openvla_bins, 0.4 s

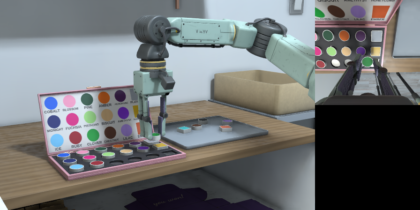R -9 61 1083, 2 98 20, 87 -11 48, 30. Base. Camera 345, -1 -98 -20

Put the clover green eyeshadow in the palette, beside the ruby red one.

77 142 81 128 128 128 58 128 128 128
